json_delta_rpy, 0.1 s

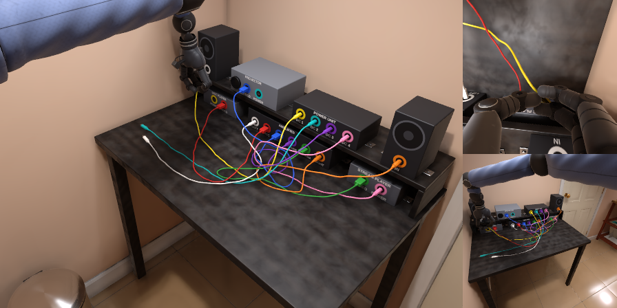R 890 -692 101, 5 -15 -99, 79 60 -5, 0, tips 0 -9 159, 15 5 161, -15 1 158. Base. Camera -411 -650 775, 80 -10 -60, -12 -99 1

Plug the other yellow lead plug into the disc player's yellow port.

{"arm": {"position": {"x": 1.3, "y": -2.1, "z": -15.9}, "rotation": {"roll": -0.1, "pitch": 0.3, "yaw": -1.2}, "middle": {"middle_x": 0.0, "middle_y": -1.1, "middle_z": -1.0}}}
